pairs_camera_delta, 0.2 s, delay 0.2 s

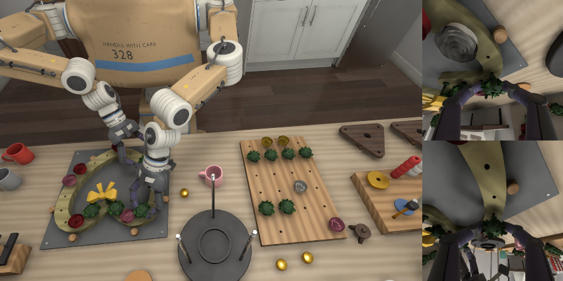R -217 67 703, 41 82 41, 70 -57 43, 31, tips 0 -22 145, 0 25 146. L -190 193 603, -31 88 36, 83 44 -35, 30, tips 0 24 145, 0 -23 146. Base. Camera 655, -1 -62 -79

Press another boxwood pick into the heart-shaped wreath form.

R: position x=+0 y=+10 z=+14 grip=-15 thumb thumb_x=+0 thumb_y=+30 thumb_z=-14 index index_x=+0 index_y=-44 index_z=-24 | L: position x=+0 y=+9 z=+15 grip=-15 thumb thumb_x=+0 thumb_y=-30 thumb_z=-14 index index_x=+0 index_y=+43 index_z=-24 | base forward=+0 left=+0 turn_left=+0.0
